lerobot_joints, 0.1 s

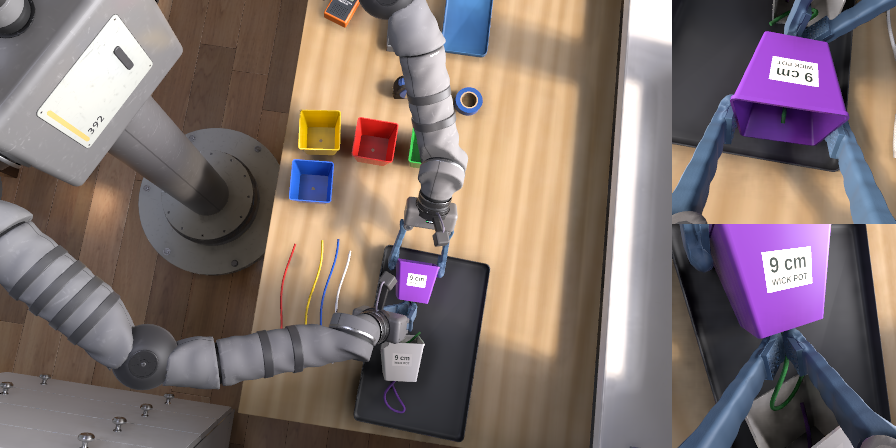R joints 72 15 -92 57 -106 50 -87, 715 3 48, 32 44 -84, 84 29 47, 0. L joints 89 25 -132 68 -22 26 -83, 678 95 46, 28 -60 -75, -91 -42 0, 87. Camera 592 -81 1211, -9 13 -99, 83 56 0
{"right_j1.pos": 71.7, "right_j2.pos": 14.7, "right_j3.pos": -92.0, "right_j4.pos": 56.5, "right_j5.pos": -106.5, "right_j6.pos": 49.9, "right_j7.pos": -87.4, "right_grip.pos": 0, "left_j1.pos": 88.7, "left_j2.pos": 25.4, "left_j3.pos": -132.0, "left_j4.pos": 67.9, "left_j5.pos": -22.3, "left_j6.pos": 26.0, "left_j7.pos": -83.2, "left_grip.pos": 70}

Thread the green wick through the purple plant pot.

{"right_j1.pos": 71.7, "right_j2.pos": 14.7, "right_j3.pos": -92.0, "right_j4.pos": 56.5, "right_j5.pos": -106.4, "right_j6.pos": 49.9, "right_j7.pos": -87.4, "right_grip.pos": 16, "left_j1.pos": 88.4, "left_j2.pos": 25.8, "left_j3.pos": -131.5, "left_j4.pos": 68.0, "left_j5.pos": -22.3, "left_j6.pos": 25.9, "left_j7.pos": -83.6, "left_grip.pos": 86}
